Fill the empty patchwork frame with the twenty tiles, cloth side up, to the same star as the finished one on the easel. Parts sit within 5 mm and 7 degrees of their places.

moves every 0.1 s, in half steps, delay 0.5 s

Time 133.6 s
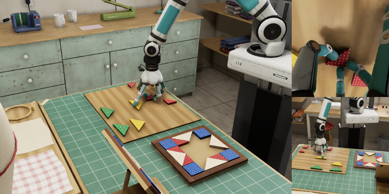C528 R508677583500600500593500463026t500479633i613464629m512517633r488517633l387463629e562528577

R510454486i494502505
R522436458i494502504l503501502
R535438426500498500500
R551462400
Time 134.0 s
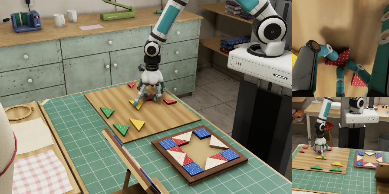C528 R508677583500600500593500463025t500479632i609465633m512516633r488516633l389464631e562528577

R557486388500496500500
R559496384500496500500
R559498382500496498500i499500501
R559498382
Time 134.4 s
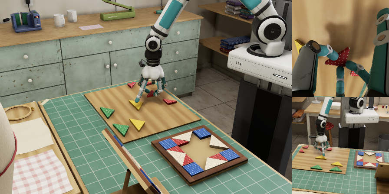C528 R510667577499600500593500464025t500479632i602467638m512516633r488516633l396466637e570520572

R559498382498496500500
R559500384498496500500
R559500384498496500500
R559500382498496500500
